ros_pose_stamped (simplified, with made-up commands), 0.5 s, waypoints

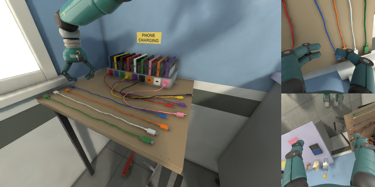R 361 -92 446, 0 0 -100, 0 100 0, 126, tips 0 -75 146, 12 74 147, -12 74 147. L 288 594 52, -5 3 -100, -99 10 5, 35, tips 0 27 130, 12 -25 131, -12 -25 131. Base. Head 46 31. Camera 171 65 254, 60 62 -52, 72 -70 0
right_pose: {position: {x: 0.3610, y: -0.0918, z: 0.4462}, orientation: {x: 0.000, y: -1.000, z: -0.001, w: 0.002}}
right_gripper: {position: 0.1261}
right_thumb: {thumb_x: 0.0000, thumb_y: -0.0749, thumb_z: 0.1456}
right_index: {index_x: 0.0115, index_y: 0.0736, index_z: 0.1467}
right_middle: {middle_x: -0.0115, middle_y: 0.0736, middle_z: 0.1467}
left_pose: {position: {x: 0.2876, y: 0.5942, z: 0.0523}, orientation: {x: 0.672, y: -0.740, z: -0.029, w: 0.009}}
left_gripper: {position: 0.0346}
left_thumb: {thumb_x: 0.0000, thumb_y: 0.0266, thumb_z: 0.1296}
left_index: {index_x: 0.0115, index_y: -0.0252, index_z: 0.1311}
left_middle: {middle_x: -0.0115, middle_y: -0.0250, middle_z: 0.1310}
base: {forward: 0.0000, left: 0.0000, turn_left: 0.000}
head: {pan: 0.802, tilt: 0.542}

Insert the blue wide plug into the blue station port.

right_pose: {position: {x: 0.3605, y: -0.0918, z: 0.4466}, orientation: {x: 0.000, y: -1.000, z: 0.000, w: 0.001}}
left_pose: {position: {x: 0.2523, y: 0.6432, z: 0.0308}, orientation: {x: 0.720, y: -0.693, z: -0.034, w: 0.015}}
left_gripper: {position: 0.0345}
left_thumb: {thumb_x: 0.0000, thumb_y: 0.0267, thumb_z: 0.1296}
left_index: {index_x: 0.0115, index_y: -0.0249, index_z: 0.1310}
left_middle: {middle_x: -0.0115, middle_y: -0.0247, middle_z: 0.1310}
base: {forward: 0.0002, left: 0.0001, turn_left: 0.000}
head: {pan: 0.799, tilt: 0.541}
